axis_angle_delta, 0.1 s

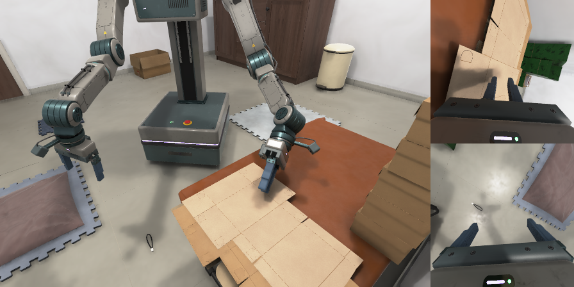R 733 -132 389, -1 -14 -99, -16 -98 14, 110. L 748 428 402, 76 -31 -58, 51 -27 82, 23. Camera 1177 384 844, -80 -16 -58, -16 99 -5

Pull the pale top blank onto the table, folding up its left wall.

right position: 0.0 0.0 0.0
left position: -4.2 3.5 1.1; rotation: 0.08 -0.99 -0.12 8.8; gripper: 5.3
